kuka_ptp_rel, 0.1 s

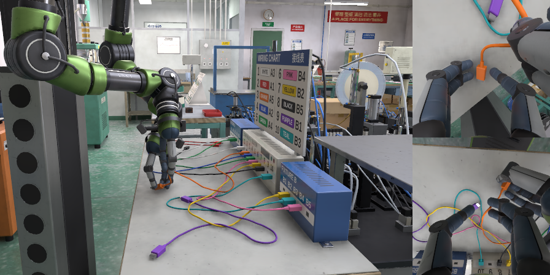R joints -52 -17 100 -36 -103 -64, 274 -78 90, 0 0 -100, -39 92 0, 23, tips 0 -20 145, 12 19 147, -12 19 146. L joints -34 -22 85 69 -58 61, 229 -26 23, 10 -36 -93, -37 -88 31, 28, tips 0 24 145, 12 -23 147, -12 -20 145. Torso joints 816. Base. Camera 497 -982 383, -13 97 -22, 99 13 0

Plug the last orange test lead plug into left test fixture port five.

R: GRIP(22.9)
L: PTP_REL {A1 -0.05, A2 -0.35, A3 0.14, A4 0.72, A5 0.73, A6 -0.76}
L: GRIP(30.4)
L: SET_middle({middle_x 0.0, middle_y -1.4, middle_z 0.5})
